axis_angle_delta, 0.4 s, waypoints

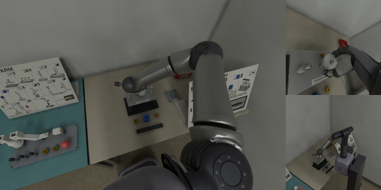R 494 -184 147, 0 0 -100, 56 -83 0, 49, tips 13 8 105, 20 70 105, 5 70 105, -8 36 47. Base. Head -24 57. Camera 115 -30 744, 49 -22 -84, -41 -91 0

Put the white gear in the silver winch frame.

position: 0.0 0.0 -1.3; gripper: 3.5; thumb: 0.1 1.7 -0.2; index: -0.1 -0.9 -0.1; middle: 0.0 -0.9 -0.2; ring: 0.0 0.0 0.0
base: 0.0 0.0 0.0
head: 0.0 -0.1
